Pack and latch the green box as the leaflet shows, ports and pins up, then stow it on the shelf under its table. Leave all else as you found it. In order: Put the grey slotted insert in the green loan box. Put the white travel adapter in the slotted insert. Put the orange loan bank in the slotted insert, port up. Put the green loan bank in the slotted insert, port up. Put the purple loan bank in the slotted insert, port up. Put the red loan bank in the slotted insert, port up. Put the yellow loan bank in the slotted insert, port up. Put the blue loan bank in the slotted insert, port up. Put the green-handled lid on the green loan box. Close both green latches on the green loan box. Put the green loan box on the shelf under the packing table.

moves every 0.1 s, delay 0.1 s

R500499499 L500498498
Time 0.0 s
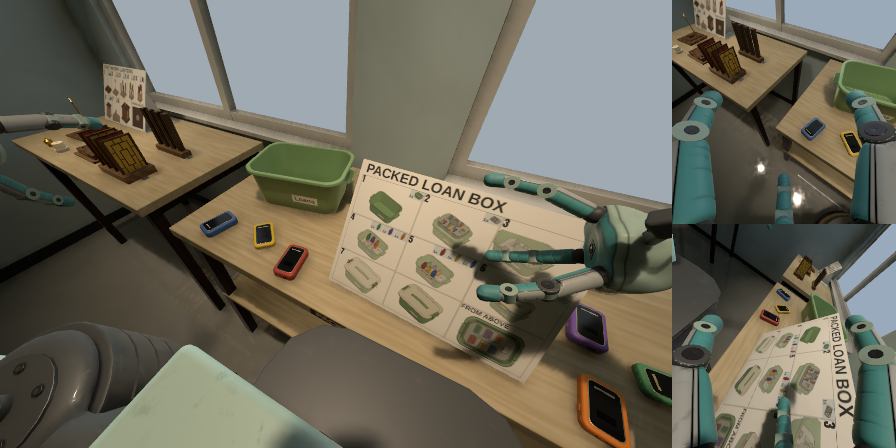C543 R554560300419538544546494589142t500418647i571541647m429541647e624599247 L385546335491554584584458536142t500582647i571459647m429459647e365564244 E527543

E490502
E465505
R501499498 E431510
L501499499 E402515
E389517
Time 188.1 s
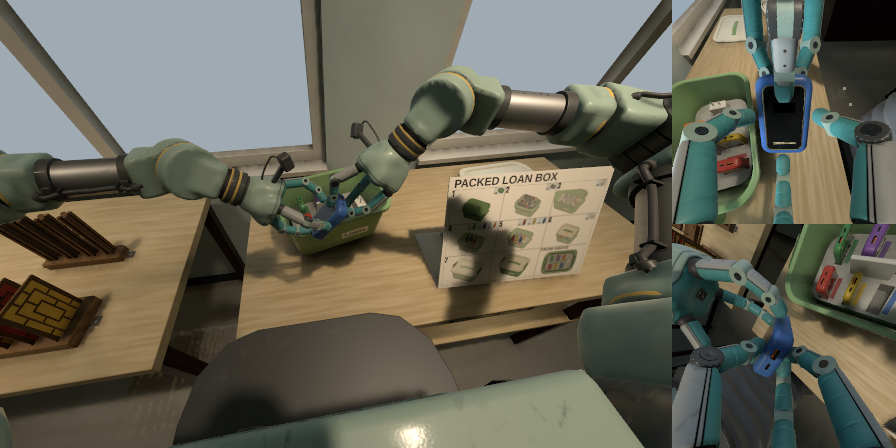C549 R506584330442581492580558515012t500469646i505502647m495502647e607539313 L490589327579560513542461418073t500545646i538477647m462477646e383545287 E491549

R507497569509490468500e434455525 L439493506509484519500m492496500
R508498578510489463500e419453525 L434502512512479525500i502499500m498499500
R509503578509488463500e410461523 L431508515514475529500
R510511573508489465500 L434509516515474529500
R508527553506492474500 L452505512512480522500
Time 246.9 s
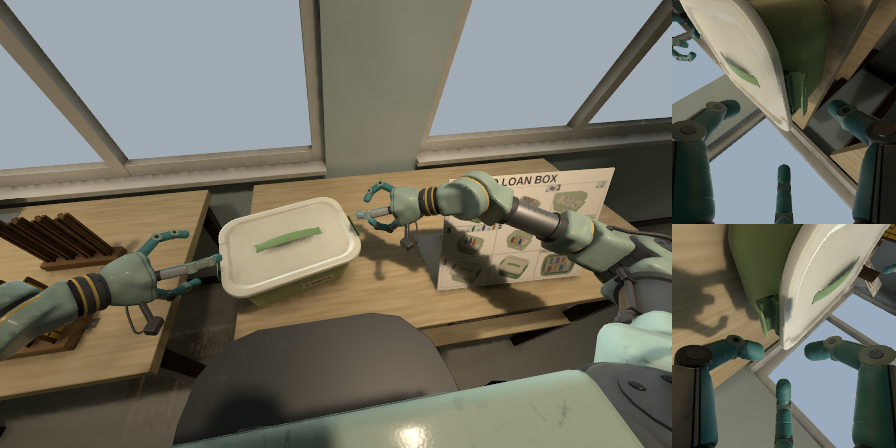C549 R519608349422553533451415521048t500468633i528516633m472516633e625583293 L427607313546553571471585456110t500563646i554469647m445469647e357557219 E491549

hold
hold
Rt500498502i502501502m498502502
Rt500487510i512507510m488507510
Rt500472515i528516515m472516515
Rt500462511i537521511m463521511
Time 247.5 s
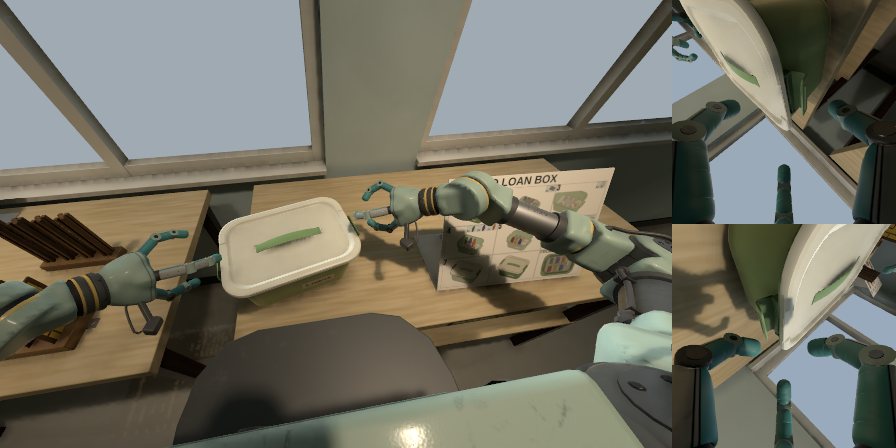C549 R519608349422553533451415521057t500464637i532518637m468518637e625583293 L427607313546553571471585456110t500563646i554469647m445469647e357557219 E491549

Rt500466503i526515504m474515504
Rt500478499i516509499m484510499
hold
Ri503502499
Rt500501500m500500499
R495502501t500513500i492495500m508495500 L504502503
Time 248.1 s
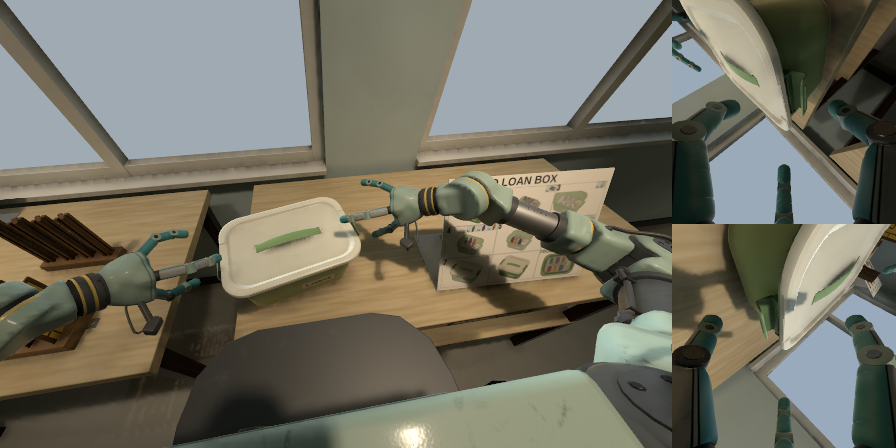C549 R519608349422553533451415521142t500418647i571541647m429541647e625583293 L427607313546553571471585456110t500563646i554469647m445469647e357557219 E491549

R487508504i490494500m510494500 L509508510
R481512506t500510499i491495499m509494499 L514513516500501500500
R479514508500501500500t500506499i492495499m509495499e487512511 L516515519e501506539
R479514508t500505500i497498500m503498500e479524510 L516514519e502511536
R481512507t500504500i496498500m504498500e477529508 L514513517e503516530
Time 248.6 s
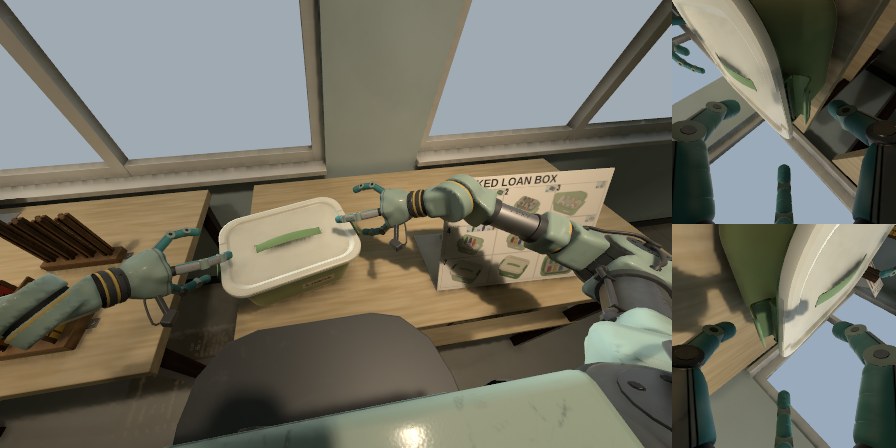C549 R513612351422553533451415521116t500434647i557533647m443533646e621586296 L431612318547553571471585456110t500563646i554469647m445469647e357557227 E491549

R485509504t500502501i488493501m512493501e480528505 L511509513e503515522
Rt500498500i498499500m502499500
R493500500t500503500i494496500m506496500 L507501504
R490498496t500501499i504502499m496503499e488514502 L511498504
R490493496e486515502 L511493503e502507511
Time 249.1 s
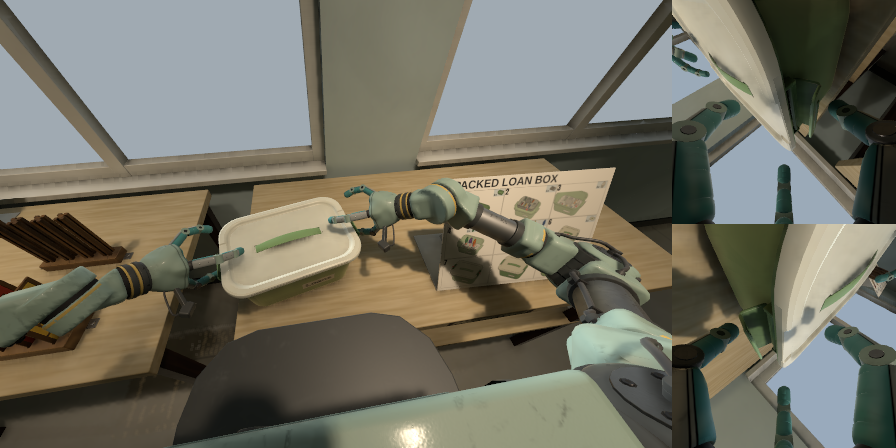C549 R508614353422553534451415521103t500437647i550529647m450529647e614594298 L434614322547553571471585456110t500563646i554469647m445469647e357561235 E491549

R494487497e488514501 L507487501
R501482500m498501500e493506502 L500482499
R506480501 L495480497
R506479500 L495479496
R505479499t500504501 L497479497t500497501
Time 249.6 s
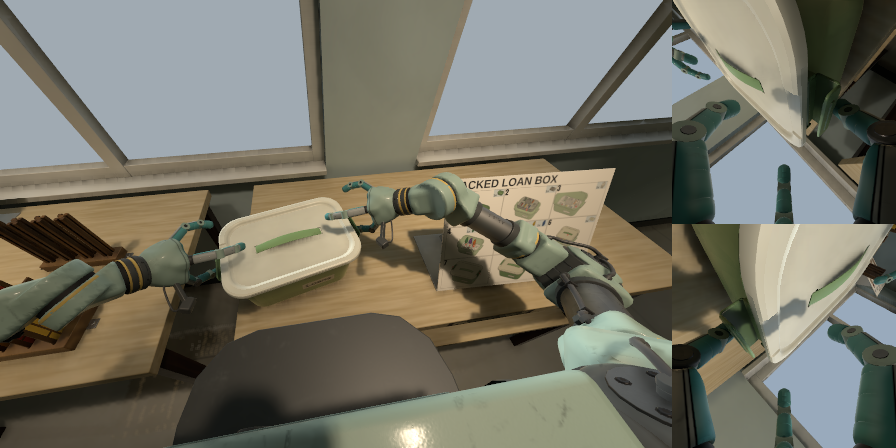C549 R507610353422553534451415521111t500434646i554531646m446532646e611598298 L435610323547553571471585456111t500566646i554469647m445469647e358562235 E491549

R502479499t500504501 L500480498t500496501
R499481499t500503501 L502482500
R496484498 L504484501
R494487497 L507487502
R493490496 L508490502
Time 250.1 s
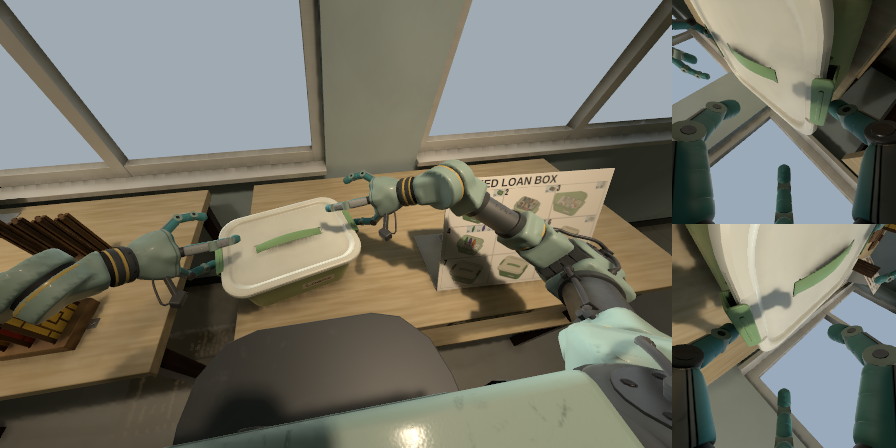C549 R507603353422553534451415521111t500436647i554531646m446532646e611595300 L435603323547553571471585456110t500564647i554469647m445469647e357559234 E491549

R492493495 L509493501
R493495495t500506500e493507503 L508495501t500494500
Rt500506500e494506502
Rt500507500 L504498500
Rt500508500 Lt500494501
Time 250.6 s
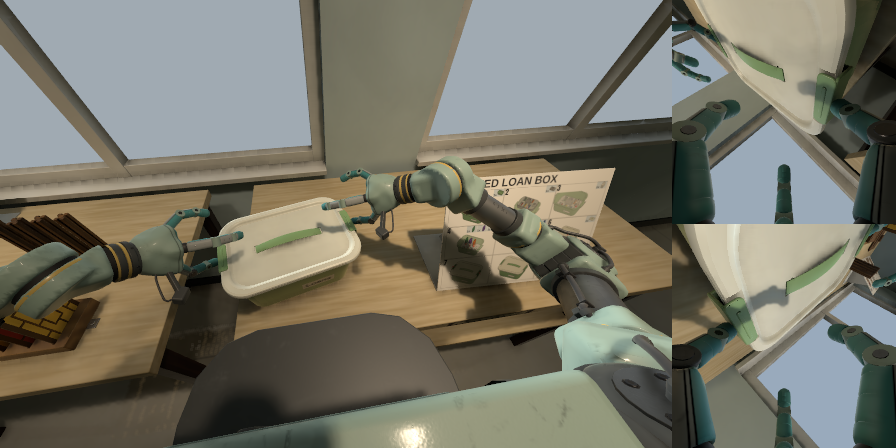C549 R506601352423554534450416521112t500434646i554531646m446532646e609595302 L437602323546554571470584456111t500565646i554469647m445469647e357558236 E491549

hold
Rt500509501 Lt500493501
Lt500492501
Rt500510501
Lt500491501e502507503
Rt500511501 Le501511501
Lt500491501e501517499
Rt500511501 Lt500490501
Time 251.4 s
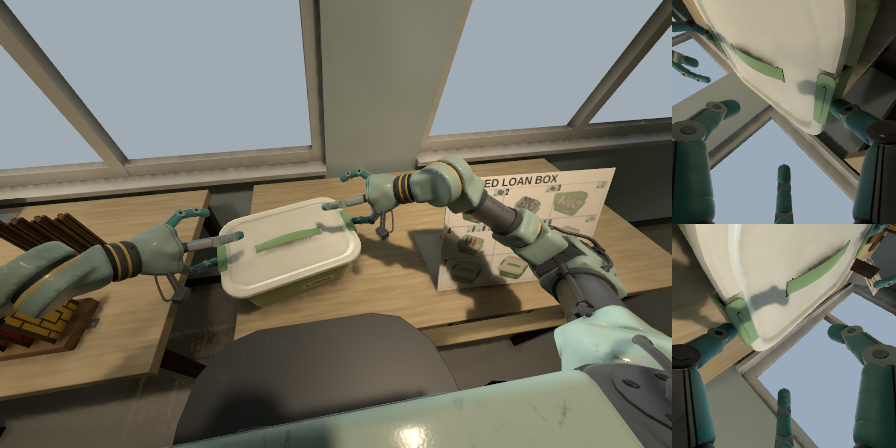C549 R506601352423554534450416520111t500435646i554531646m446532646e609595302 L437602323546554570470584455111t500565646i554469647m445469647e357559236 E491549

Rt500511501 Le502517500
Rt500512501 Le502518500
Lt500490501e503521500
Rt500512501
Rt500512501 Lt500489501e503519500
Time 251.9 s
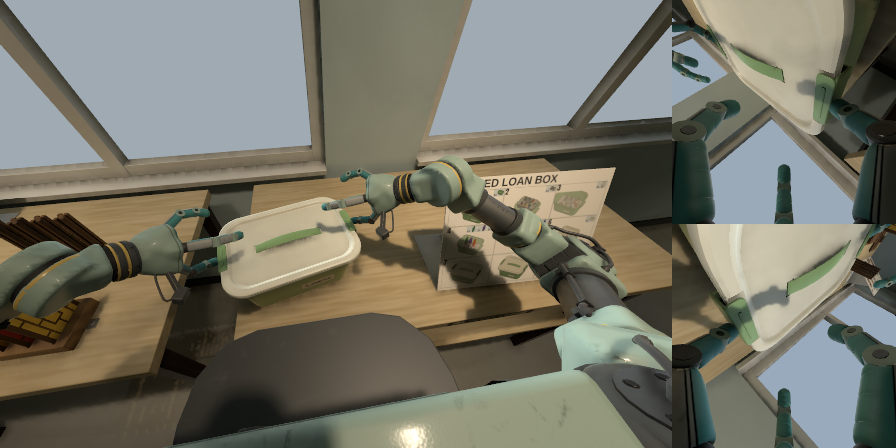C549 R506602352423554534450416520110t500436646i554531646m446532646e609595302 L437602323546554570469584455110t500564646i554469647m445469647e358565235 E491549

Le503521499
Rt500513501 Le504523499
Le505524500
Lt500489501e505524500
Le506527500
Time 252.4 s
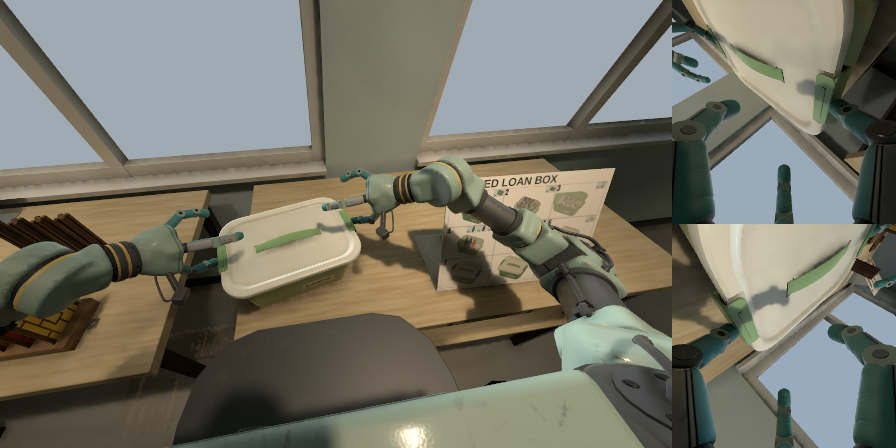C549 R506602352423554534450416521110t500436647i554531646m446532646e609595302 L437602323546554570469584455110t500564647i554469647m445469647e359572234 E491549

Lt500488501e507529500
R499497498t500512500i494497500m505497500 L501498499t500489500i495503500m505503500e506525497
R506498501500500503500t500514500i489494500m511494500 L495499496t500486500i490506500m510506500e501508490
R513503502500500505500t500513500i489494500m511494500 L489503493503499497500i490506500m511506500e497494480
R516514500502500508500t500511500i495497500m504497500 L486513490507499495500i496502500m504502500e496490470
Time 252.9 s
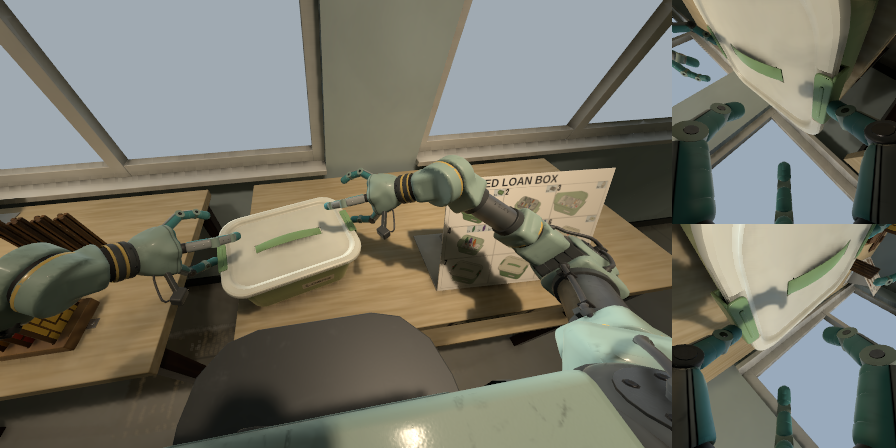C549 R507601352423554534450416520095t500442647i547527646m453528646e610595302 L436602323547554570470584456096t500558647i548473647m452473647e360579232 E491549

R517525497504500511500t500506500i496498500m504497500 L487525488510499493500t500494500i496502500m504502500
R517532495506500514500t500499500i499499500m501499500 L489532486512500492500t500497500i497502500m503502500
R514533493506501514500t500502500i487492499m513492499 L493533486512501492500t500502500i491505499m509505499
R506528492505501511500i497498500m503499500 L501528490510501493500t500500499i499500500m501500500
R497520491504501508500i501501500m499501500 L509520495507500495500t500499500i501500500m499500500
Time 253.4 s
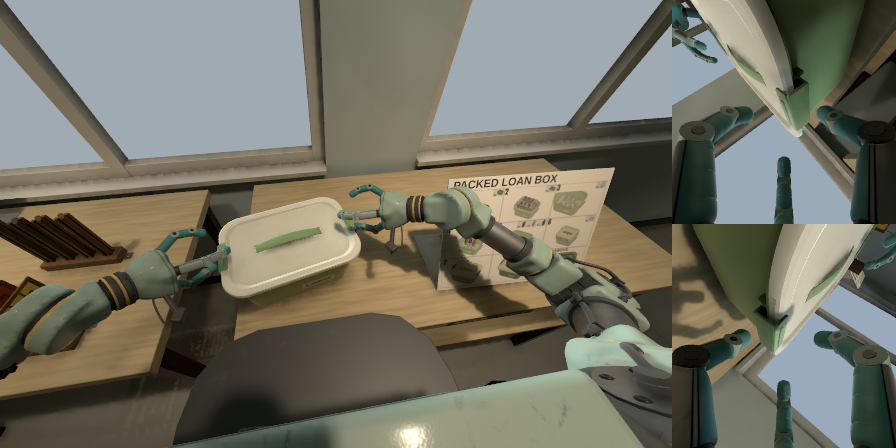C549 R512611352416540536464408516075t500450647i537521646m462522646e615603290 L432611320550540577478592467078t500550647i540477646m460477646e359577220 E491549

R489511491 L515511500504500497500
R486505492 L516505503m499500500
R489501494 L512501503t500499500
hold
hold
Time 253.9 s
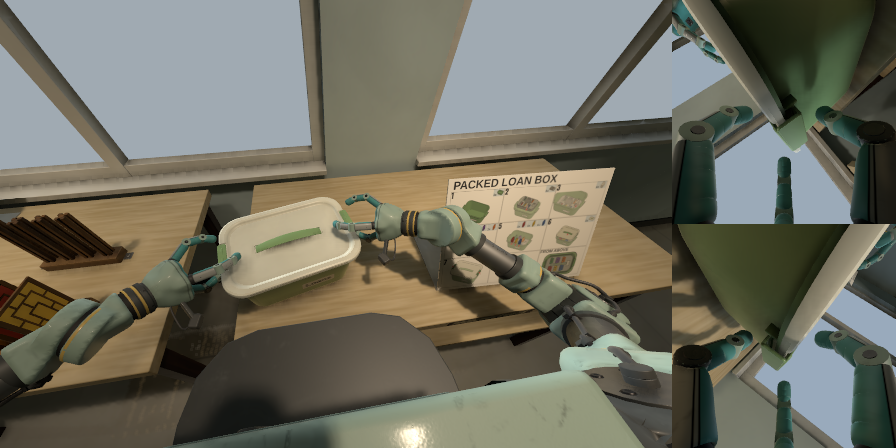C549 R508615349414534538469406513079t500452647i541524646m459524646e614609285 L436615320552534578481594472080t500548647i542477646m458476646e363588218 E491549

hold
R500498499
hold
Rt500506500i495497500m505497500 L501499499t500494500i495502500m505503500
Rt500512500i490494500m510494500 Lt500488500i489506500m511506500
Rt500512500i490494500m510494500 Lt500488500
Rt500512500i490494500m510494500 Lt500488500i490506500m510506500
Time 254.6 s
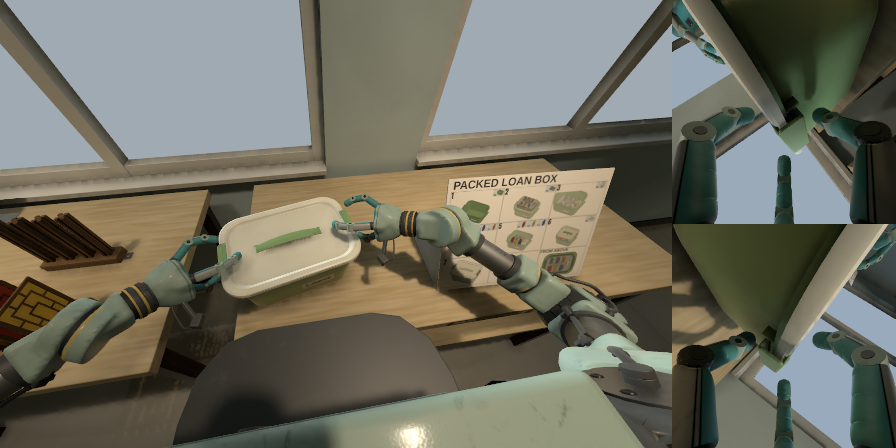C549 R508615349414534538469406513069t500458647i537521646m463522646e613610285 L437615320552534578481594471069t500542647i537479647m463479646e363588219 E491549

Rt500502500i498499500m502499500 Lt500498500i497501500m503501500
Rt500511497i487493496m513493496 Lt500490497i487508496m513508496
Rt500504500i496498500m504498500 Lt500496500i496502500m504502500
Rt500500501m503498501 Lt500496499i496502499m504502499
Rt500508498i493496498m507496498 Lt500489496i488507495m512507495
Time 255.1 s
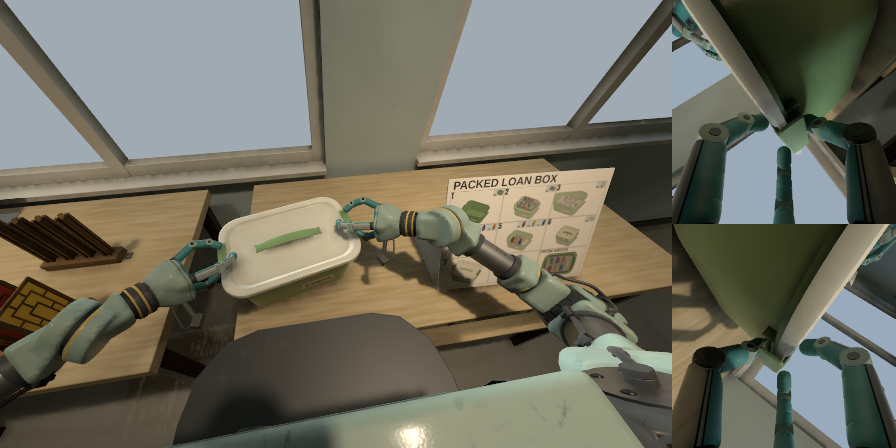C549 R508615349414534537468406513040t500470646i523514645m476514645e613610285 L437615320552534578481594471040t500530646i523487645m476486645e363588219 E491549

Rt500518493i481489491m519489491 Lt500482493i480512490m520512490
Rt500501500i502501501m498501501 Lt500485494i485508493m515510493
Rm493502503 Lt500485495i493504498m509509496
Ri512507505m491502503 Lt500490497i500501501m497506501
Ri505503502m496501501 Lt500493498i504500502m493504503
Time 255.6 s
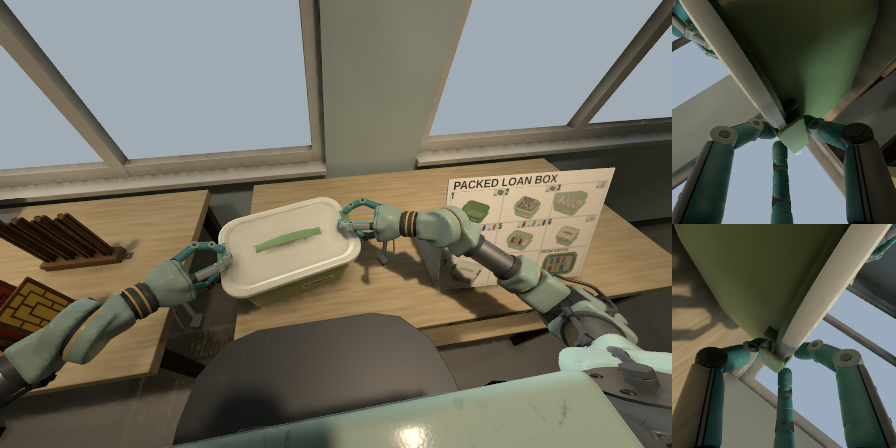C549 R508615349414534538469406513037t500470647i520512645m478513646e613610285 L437615320552534578481594472024t500528645i513492641m488488641e363589218 E491549

Rt500502499m499500500 Lt500495499i506499502m490502503
Rt500503499m501500500 Lt500496499i507498502m490501503
Lt500497500i506496503m494500502
R501498499i499499499m502500499 L501497499t500495499i501498501m499502500
R501495499t500509497i490494496m510495496 L501494499t500489496i493503497m507506496
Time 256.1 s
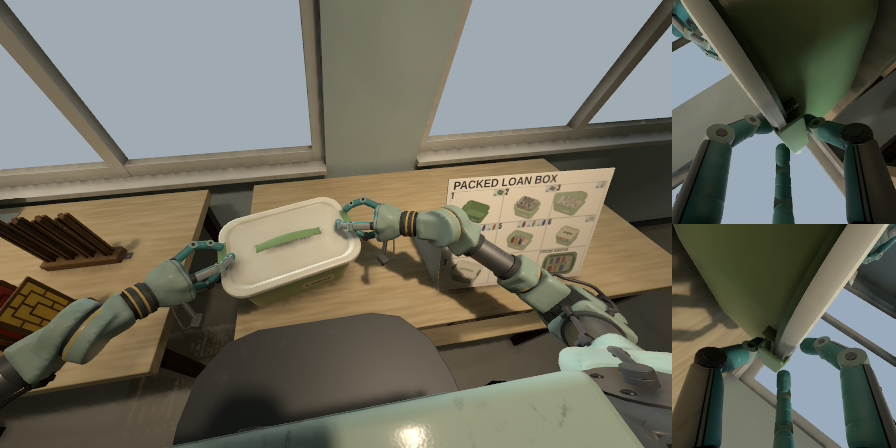C549 R508615349414534537468406513044t500469647i525515647m474514647e613610285 L437615320552534578481594472033t500529646i519490644m480487645e363588219 E491549

R501491499t500517494i480488491m520489491 L501491499t500485494i487507493m513509493e500499501
R501487499t500525489i473484485m526484485 L501487499t500488496i493504497m508506497
R501482498t500521491i485491491m518489490 L501482499t500487495i496502499m505505498
R504477495500502501500t500518493i497497499m514492493 L502477501501502500500t500486495i499502500m501504500
R507474491500504500500t500515494i507499503m510494495e500503497 L503474503500505500500t500486495i500501500m499503500
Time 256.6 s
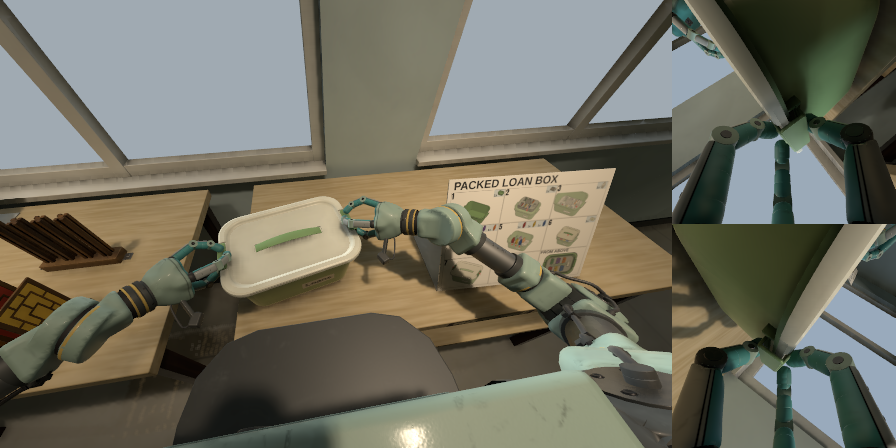C549 R508613349414534538469406514024t500470647i506507639m482510644e614609285 L437613320552534578481594471024t500530647i512492642m488490642e363588218 E491549

R511478489500507500500t500513495i510500504m508495496e500509491 L505478508500507500500t500488496i503500501m497502501
R513486487500508500500t500511496i511500504m505495497e499513485 L507485511500509500500t500489496i504499501m496501501
R514492487501510500500e500514481 L508491513500510500500t500490497i504499502m495501502e495482528
R513494487501509500500t500512496i497500499e499514481 L508493513501510500500i502498501m498500501e495476530
R511495488501508500500t500515495i493498497m509495496 L507494511501509500500t500487496i498500499m502502499e496473528
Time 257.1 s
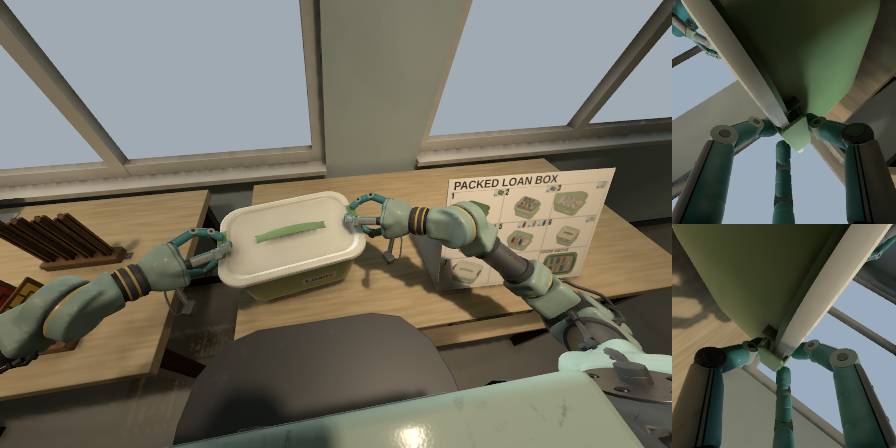C549 R512607346417534545470406517030t500470647i516507643m481510644e614611281 L439607323559535573479594473028t500531647i515492643m485491643e360581225 E491549

R509496489500507500500t500516494i492497496m510494495 L505495509501507500500e496471527
R508497490500506501500i496498498e496511488 L505495507500506500500e497471526
R507497491500506501500t500514495i498499499m509495496e495512488 L506496507500506500500e498471527
R507497491500505501500e494512488 L505495507500505500500e499469528
R506497492500504500500i499499500 L503495506501504501500t500488496e500469524
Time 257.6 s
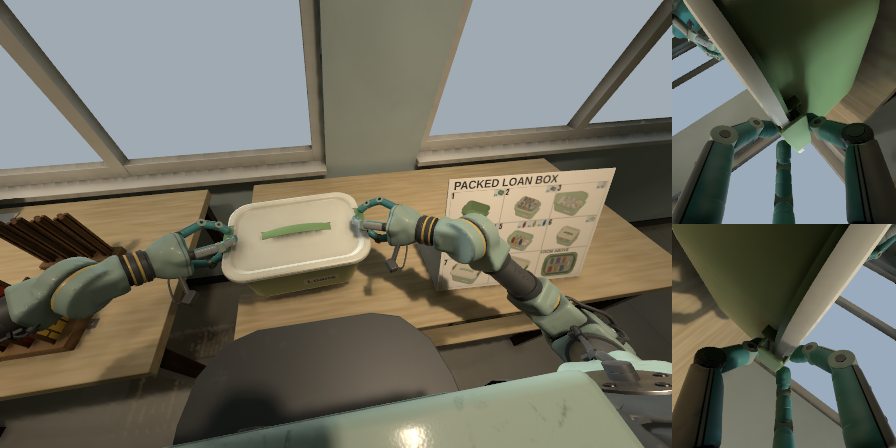C549 R516606342422534553472406519027t500470647i512507641m481510644e614616274 L441607327566534567476594475027t500531647i514492642m486491643e359570234 E491549

L501495504m501501500e501478517
Li500500501e501486511
Ri499498499m507495496
L501496499500500500500i501500500m500501499
Rt500513496i500498500m506496497 Lt500489496i501499500m499501500
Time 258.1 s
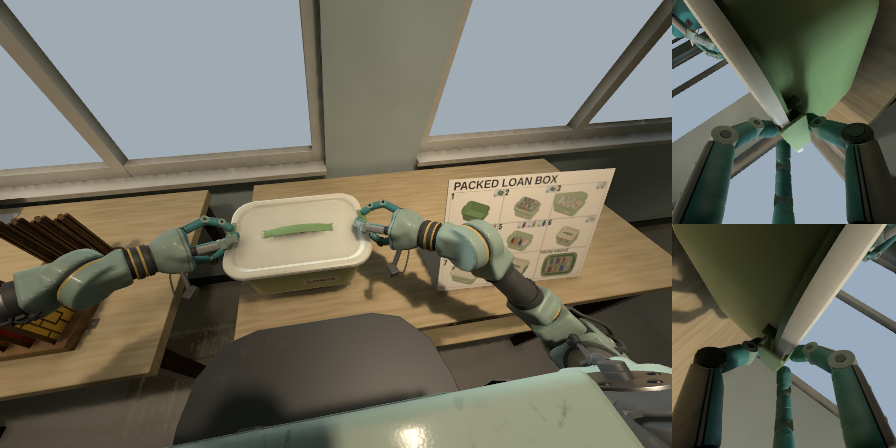C549 R517607341424534556473406521028t500470647i512507642m482510644e613618272 L441607329568534565475594477027t500531647i514492643m486491643e358562240 E491549

Li502499500m498500500
Rt500512496 Lm499500500
Ri500499499 Lt500487496i499501500m501502499
Rt500512496i501499500m505497498 Lt500484495i495503498m505504498
R502497498 L503497498t500483494i494504497m506504497
Lt500484495i496502498m504503498
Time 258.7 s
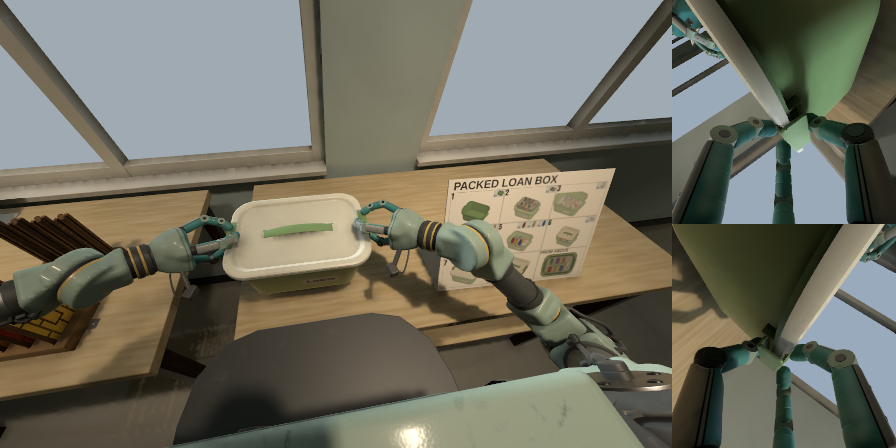C549 R517607341424534556473406521028t500469647i513506642m482510644e613618271 L441607329568534565475594477026t500531647i514492642m486491643e358562240 E491549

Ri500499499 Lt500487495i501500500m500502499
Lt500488496i503499501m497501501
Lt500490497i504499502m496501502
Rt500513496m506497497 Li503498502m497500502
Ri499498499 Lm498500501
